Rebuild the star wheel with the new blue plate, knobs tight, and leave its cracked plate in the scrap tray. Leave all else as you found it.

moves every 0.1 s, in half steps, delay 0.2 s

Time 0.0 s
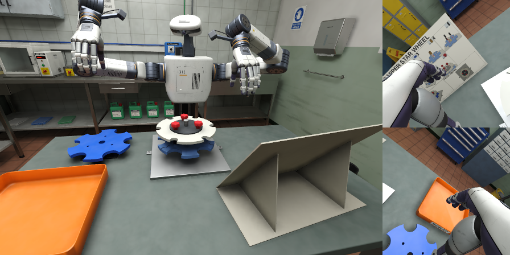C525 R416520404500600500518500402096t515488623i521606624m504606625r487607622l472604602e365524470 L539534407500600500482500598096t515512623i521394624m504394625r487393622l472396602e600516473

hold
B500495500
B500482500
B500466500
B500456501
B500458501
B500469500
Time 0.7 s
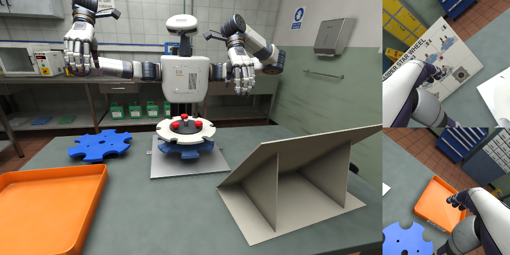C525 R405519401499600500518500402096t515488623i521606624m504606625r487607622l472604602e353524468 L528534405500600500482500598096t515512623i521394624m504394625r487393622l472396602e589516471

B500486500
hold
hold
hold
hold
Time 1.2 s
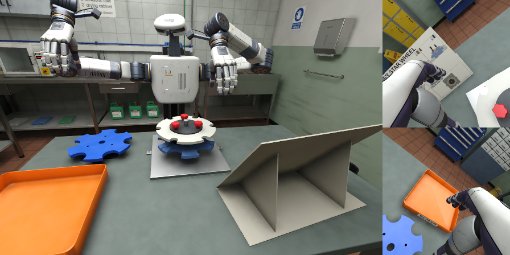C525 R398519400500600500519500402096t515488623i521606624m504606625r487607622l472604602e345524466 L520534404500600500482500598096t515512623i521394624m504394625r487393622l472396602e581515470

hold
hold
hold
E502500
E519499
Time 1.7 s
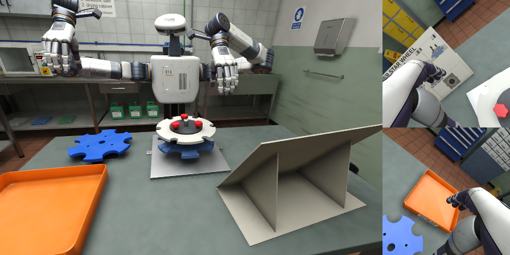C525 R397520400500600500519500402096t515488623i521606624m504606625r487607622l472604602e345524466 L520534404500600500482500598096t515512623i521394624m504394625r487393622l472396602e581516470

E548497
E579495
E598494
E595494
E571495
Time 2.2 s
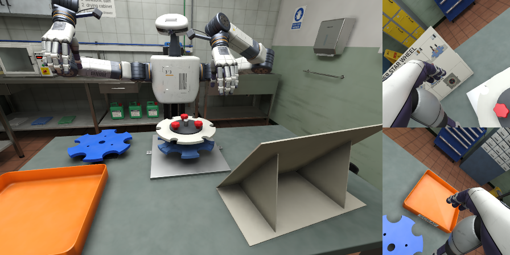C525 R397520400500600500519500402096t515488623i521606624m504606625r487607622l472604602e345524466 L520534404500600500482500598096t515512623i521394624m504394625r487393622l472396602e581516470

hold
hold
hold
hold
hold
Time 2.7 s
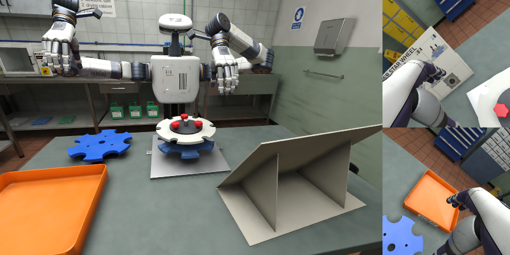C525 R397520400500600500519500402096t515488623i521606624m504606625r487607622l472604602e345524466 L520534404500600500482500598096t515512623i521394624m504394625r487393622l472396602e581516470

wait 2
Lm500502500
Li498500500m500519499r500511501l500502501
Li496500500m500544485r500542494l502524507
Li495500500m501554462r502563467l506554496
Lm502539457r503549448l507560468
Li498500500m502516471r502521458l504536455
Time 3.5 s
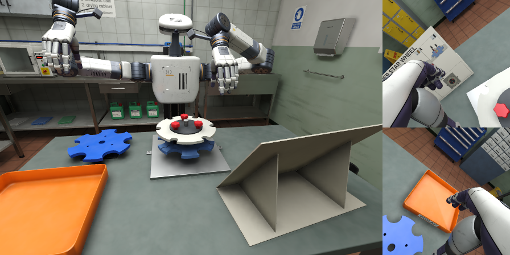C525 R397520400500600500519500402096t515488623i521606624m504606625r487607622l472604602e345524466 L520534404500600500482500598080t515512623i517394624m505441608r488440612l475426609e581516470

Ll501510466
Lm500501494l500500487
Lm500500495r500500498
Rm500498500 Lr500500498l501500498
Ri498500500m500481499r500489501l500498501 Lr500500498
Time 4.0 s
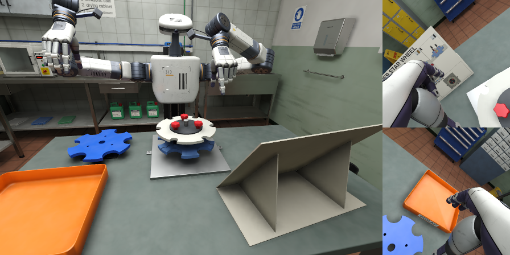C525 R397520400500600500519500402096t515488623i521606624m504606625r487607622l472604602e345524466 L520534404500600500482500598072t515512623i515394624m506457576r490461570l478462563e581516470

Ri496500500m500456485r500458494l502476507 Lr500500498
Ri495500500m502446462r502437467l506446496 Ll500499499
Rm502461457r503451448l507440468 Lr500499499
Ri498500500m502484471l505464455 Lr500499499l500499499
Rl501490466
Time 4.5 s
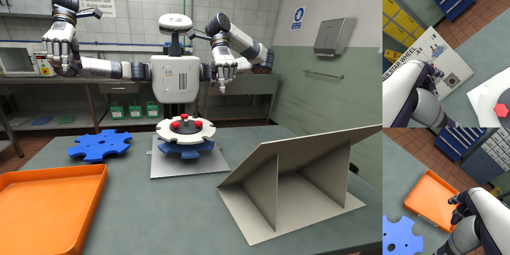C525 R397520400500600500518500402073t515488623i516604624m506547590r489542589l477548596e345524466 L520534404500600500482500598072t515512623i515394624m506456574r490460567l479461560e581516470

Rm500499494l500501485
Rm500500495r500501495
Rl500501497
R502502500500500498500
R508504501503502493500
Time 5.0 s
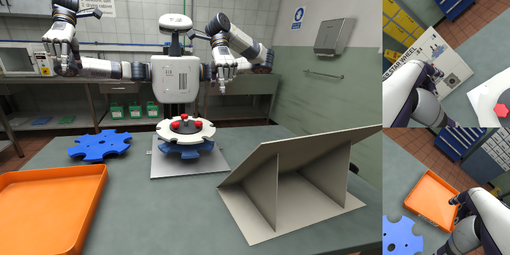C525 R397520400500600500519500402072t515488623i515606624m506544575r490540567l478539560e345524466 L520534404500600500482500598072t515512623i515394624m506456574r490460567l479461560e581516470

R511506504504504489500
R517508505505504483500
R521510506508506479500
R527510509511508474500
R533510510514508468500
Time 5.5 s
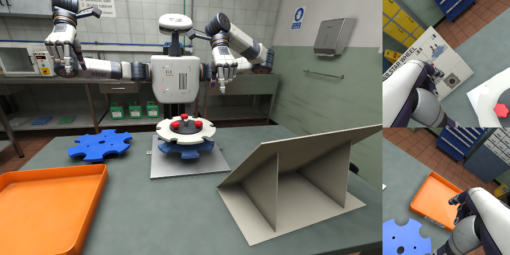C525 R401521401511599504516502401072t515488623i515606624m506544574r490540566l478539560e345526467 L520534404500600500482500598072t515512623i515394624m506456574r490460567l479461560e581516470

R536510513517510464500
R538508515521514461500e492506513
R539506520527516456500
R543502522529518453500
R545498523534520449500
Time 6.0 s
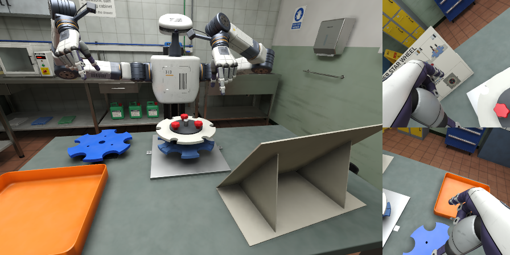C525 R411523405543589517508515401072t515488623i515606624m506544574r490540566l478539560e343528469 L520534404500600500482500598072t515512623i515394624m506456574r490460567l479461560e581516470

R545492523541522445500
R542486524548524442500
R538480523554526441500
R535474521560528440500
R529468518568528440500
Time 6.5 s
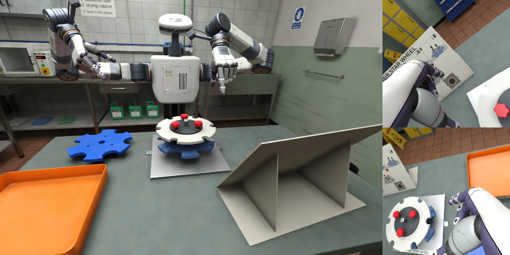C525 R424519412582549530503548412072t515488623i515606624m506544574r490540566l478539560e340532473 L520534404500600500482500598072t515512623i515394624m506456574r490460567l479461560e581516470

R522462512575528439500
R515458507581528438500
R506452501589528435500
R495446495596526433500
R484436487601522427500
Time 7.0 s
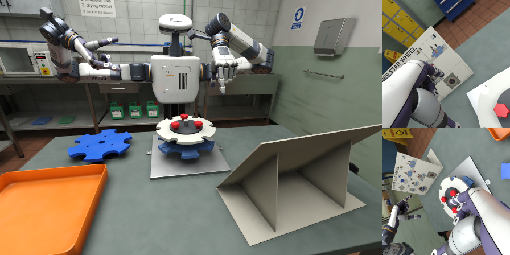C525 R430507414597481516524587457072t515488623i515606624m506544574r490540566l478539560e338535479 L520534404500600500482500598072t515512623i515394624m506456574r490460567l479461560e581516470

R472424476598520423500
R459414468593516418500
R446408463585514416500
R432412459581512415500
R421424455579512417500
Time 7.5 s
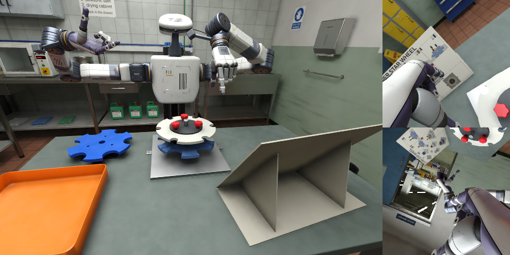C525 R420485405562432461578561518072t515488623i515606624m506544574r490540566l478539560e335536486 L520534404500600500482500598072t515512623i515394624m506456574r490460567l479461560e581516470

R413442451579510417500
R410462451581506417500
R413486451581502417500
R417508454583500418500
R426528460584498420500
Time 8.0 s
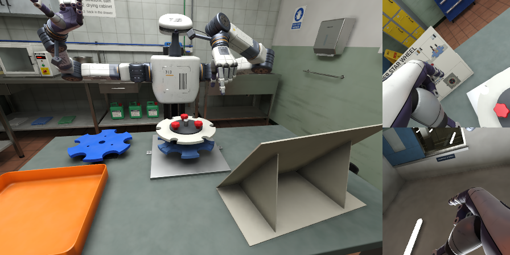C525 R397473391512452413594476526072t515488623i515606624m506544574r490540566l478539560e333536492 L520534404500600500482500598072t515512623i515394624m506456574r490460567l479461560e581516470

R437544468584496422500
R451554479581494424500
R466562487580494430500
R480570496579492437500e496502511
R498580502579492450500e497504504
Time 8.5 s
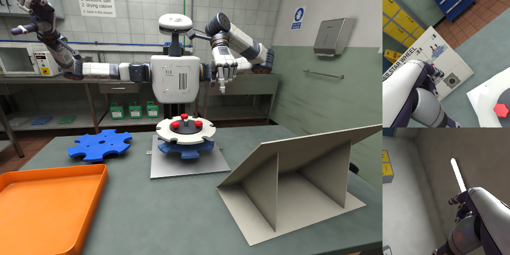C525 R382487383505519402555417487072t515488623i515606624m506544574r490540566l478539560e332535498 L520534404500600500482500598072t515512623i515394624m506456574r490460567l479461560e581516470

R516588501575490467500e503504484
R536596494572486487500
R551604489564480504500
R561604489558474517500
R564600496553468522500
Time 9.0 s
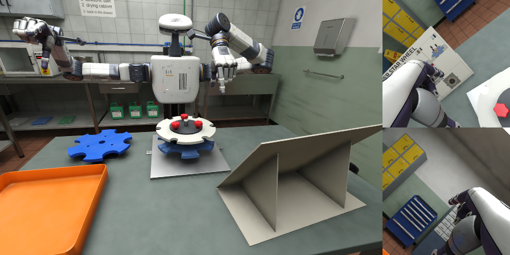C525 R388512384523571434540431440072t515488623i515606624m506544574r490540566l478539559e333536493 L520533404500600500482500598072t515512623i515394624m506456574r490460567l479461560e581516470

R566592508548464525500e525498429
R564582518544460525500e526494436
R558568525538458523500
R551560530535456521500
R547550533531456518500
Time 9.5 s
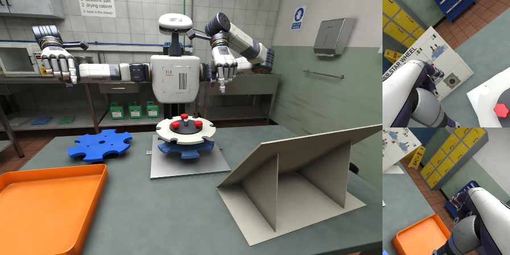C525 R404536388520595475571468437072t515488623i515606624m506544574r490540566l478539559e339536476 L520534404500600500482500598072t515512623i515394624m506456574r490460567l479461560e581515470

R540540534528458515500
R536532535524460513500
R530526534522464512500
R523520529519468510500
R518514526515470507500
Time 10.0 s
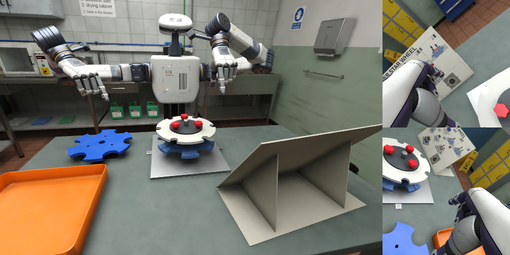C525 R413546398511599504592492462072t515488623i515606624m506544574r490540566l478539559e346536464 L520534404500600500482500598072t515512623i515394624m506456574r490460567l479461560e581515470

R514512523513474507500e516496479
R511508518511480504500e513490484
R510504514507486503500e511496486
R504502509504490501500e508500489
R503502505502494500500
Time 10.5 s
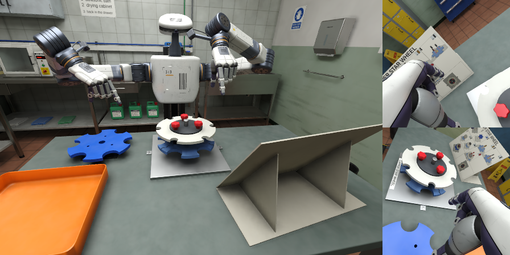C525 R417548404504599516598500481072t515488623i515606624m506544574r490540566l478539559e349535458 L520534404500600500482500598072t515512623i515394624m506456574r490460567l479461560e581516470

hold
R500498500
hold
hold
hold
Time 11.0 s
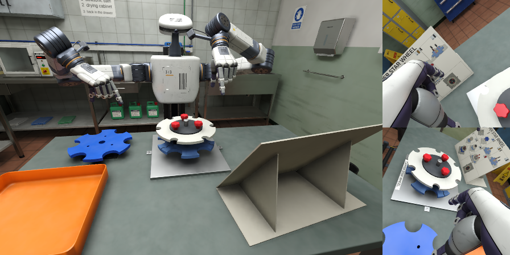C525 R417548404503598517599500484072t515488623i515606624m506544574r490540566l478539560e350535458 L520534404500600500482500598072t515512623i515394624m506456574r490460567l479461560e581516470

hold
L500504502502504498500
L500508502507508495500
L499512504512514492500
L497514506516520489500
L497518507519526487500
L498520510521532488500
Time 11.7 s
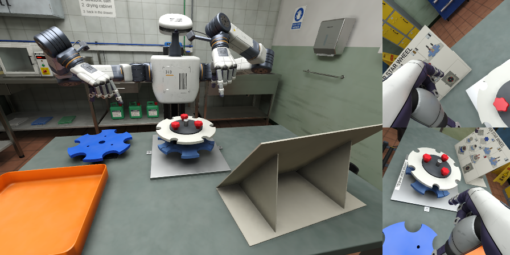C525 R417548404503598517599500484072t515488623i515606624m506544574r490540566l478539559e350535458 L520536405505600507491494599072t515512623i515394624m506456574r490460567l479461560e580516469

L498524512525538486500e489498492
L498524512527544487500e486498489
L495522513529548487500e484498489
L495522515531554487500e482500486
L495520513530560489500e482502486
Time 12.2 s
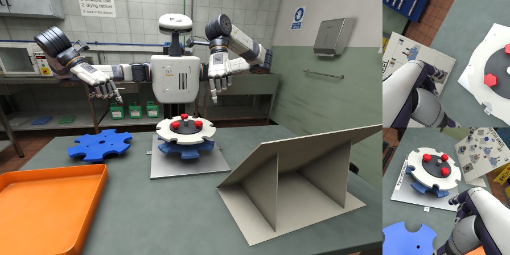C525 R417548404503598517599500484072t515488623i515606624m506544574r490540566l478539559e350535458 L520541408522595524522471593072t515512623i515394624m506456574r490460567l479461560e577516467

L495520513532564494500e482502486
L493518513531566500500e480502486
L492514511530570504500e478500486
L492514509527572507500e480504486
R500500500 L491512506524574511500e477502483
